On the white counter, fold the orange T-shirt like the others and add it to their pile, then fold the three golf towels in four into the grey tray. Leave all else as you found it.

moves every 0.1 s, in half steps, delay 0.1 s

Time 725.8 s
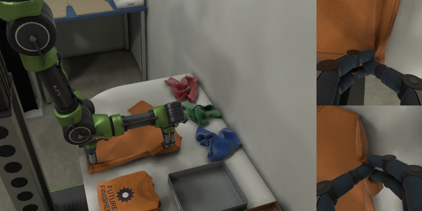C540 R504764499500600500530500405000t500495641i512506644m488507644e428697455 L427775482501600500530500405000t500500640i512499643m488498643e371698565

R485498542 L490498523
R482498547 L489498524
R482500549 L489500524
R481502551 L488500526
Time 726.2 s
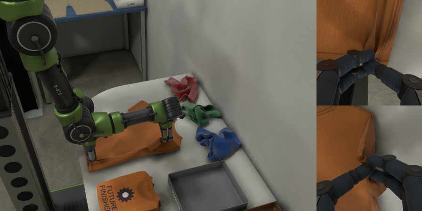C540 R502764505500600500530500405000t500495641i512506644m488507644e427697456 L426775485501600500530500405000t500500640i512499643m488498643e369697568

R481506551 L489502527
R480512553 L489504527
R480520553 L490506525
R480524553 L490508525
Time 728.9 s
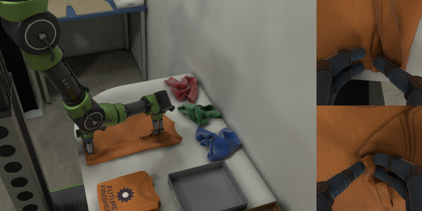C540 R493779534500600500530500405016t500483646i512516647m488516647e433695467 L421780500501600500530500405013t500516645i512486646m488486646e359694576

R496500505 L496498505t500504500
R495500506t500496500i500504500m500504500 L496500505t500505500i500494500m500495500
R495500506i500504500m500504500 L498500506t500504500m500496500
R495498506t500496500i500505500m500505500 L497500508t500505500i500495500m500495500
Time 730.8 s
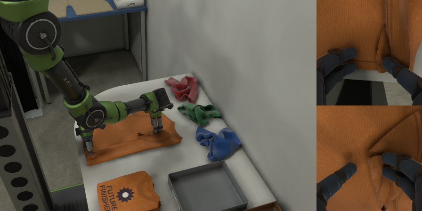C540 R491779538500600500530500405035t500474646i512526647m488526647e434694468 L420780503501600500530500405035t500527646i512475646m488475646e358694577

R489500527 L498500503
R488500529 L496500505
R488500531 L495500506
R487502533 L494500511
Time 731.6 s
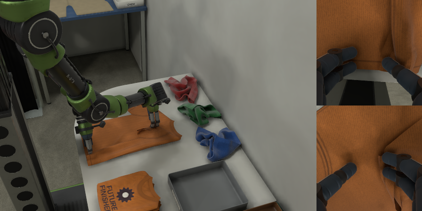C540 R488780549500600500530500405035t500474646i512526647m488526647e436692474 L419781506501600500530500405035t500527646i512475646m488475646e356693578

R490500523 L491498521
R491500518i500499500 L490500523
R495500514 L489500524
R497498508 L489498527
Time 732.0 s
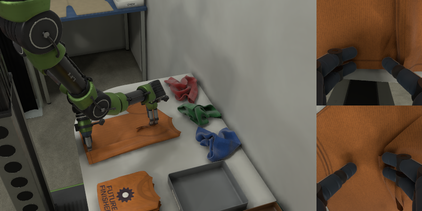C540 R486780553500600500530500405035t500474646i512526647m488526647e437691477 L418780510501600500530500405035t500527646i512475646m488475646e352692579

R496494502 L488496531
R496488495 L488492536
R494482488 L488488541
R492474481 L488482549
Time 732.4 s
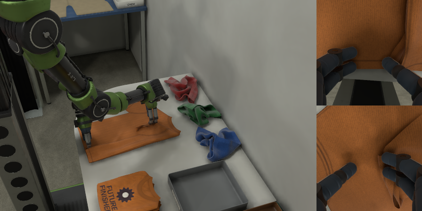C540 R486780553500600500530500405035t500474646i512525647m488526647e437691477 L417780514501600500530500405035t500527646i512475646m488475646e348690579

R490468477 L487476556
R488464473 L486472560
R486462472 L487468563
R484462468 L489468567
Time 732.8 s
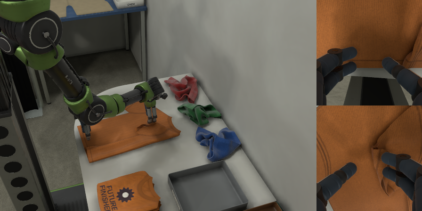C540 R484774550500600500530500405035t500474646i512525647m488526647e434694473 L415776525500600500530499405035t500527646i512475646m488475646e338687576

R482466468 L490468568
R480472470 L493470568
R476478469 L493474565
R470482464 L498476562
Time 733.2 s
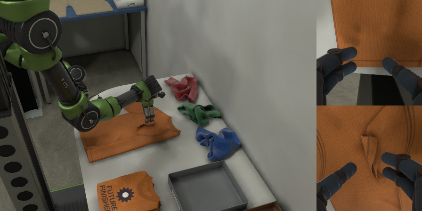C540 R482769545501600500530500405035t500474646i512525647m488526647e429696467 L414771535501600499530499405035t500527646i512475646m488475646e328684561

R462484461 L504480561
R453488456 L516484565
R445488453 L529484570
R438488450 L544486577
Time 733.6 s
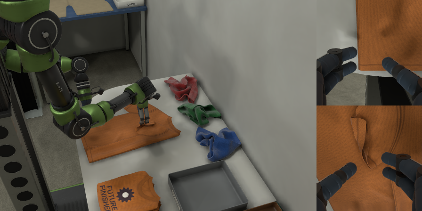C540 R475766538501600500530500405035t500474646i512525647m488526647e423698461 L415768547501600499530499405035t500527646i512475646m488475646e329684543

R438490450 L551486577
R452492463 L540490559
hold
hold
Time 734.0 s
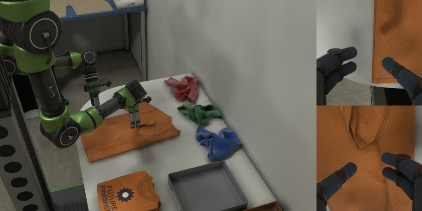C540 R467765532501600500530500405035t500474646i512525647m488526647e414699452 L422766557501600499530499405035t500527646i512475646m488475646e342689536

hold
hold
hold
R476498482 L526496525
R451494465 L554492551
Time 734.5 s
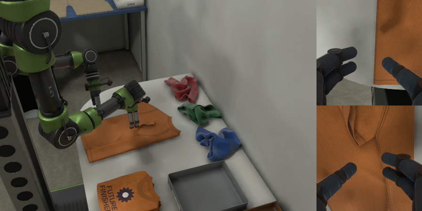C540 R466765531500600500530500405035t500474646i512525647m488526647e413699451 L423766559500600500530500405035t500527646i512475646m488475646e343690536

R431494455 L576490571
R425492453 L581490575
R426494455 L582492568
R428496460 L579492561
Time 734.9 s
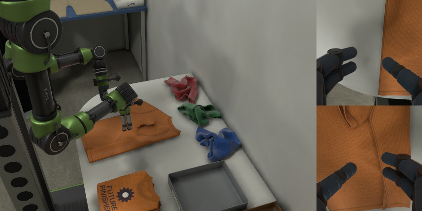C540 R456764525501600500530500405035t500474646i512525647m488526647e406698443 L433764568500600499530499405035t500527646i512475646m488475646e355695541

R434496467 L575494547
R437498474 L569496535
R436500481 L566502526
R436502488 L564504522
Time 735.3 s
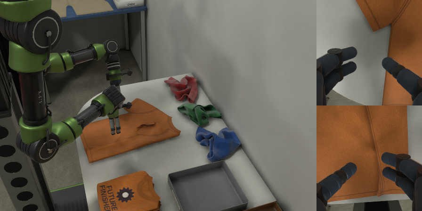C540 R445763520501600500530500405035t500474646i512525647m488526647e400697433 L446764577500600499530499405035t500527646i512475646m488475646e368698548

R432502496 L564508519
R432502500 L564512519
R431504508 L562514518
R433504512 L561516516
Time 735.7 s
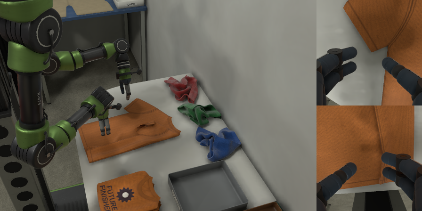C540 R434764518501600500530500405035t500474646i512525647m488526647e400695426 L457765580500600500530500405035t500527646i512475646m488475646e378699554

R437504517 L558516517
R437506520 L553516516
R443506522 L549516515
R449506524 L543516510
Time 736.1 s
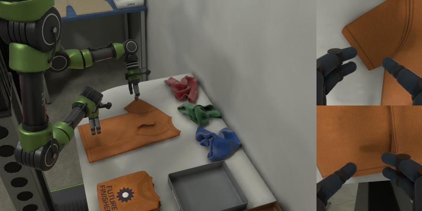C540 R425764521501600500530499405035t500474646i512525647m488526647e404694423 L466768583500600500530500405035t500527646i512475646m488475646e387698559

R459506527 L534514508
R466506527 L528510506
R472506526 L519506505
R475506526
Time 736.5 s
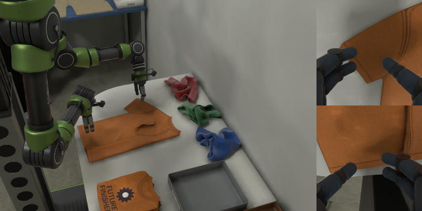C540 R417766525501600500530500405035t500474646i512525647m488526647e408695425 L473770584500600500530500405035t500527646i512475646m488475646e393697563

R479506527
R481508528
R481508528
R481508528
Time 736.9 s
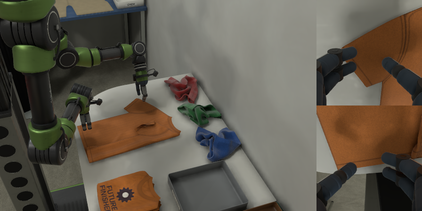C540 R414767530500600500530500405035t500474646i512525647m488526647e410696429 L475771585500600500530500405035t500527646i512475646m488475646e395697563

R482508527
R485508526
R486506525
R487506523
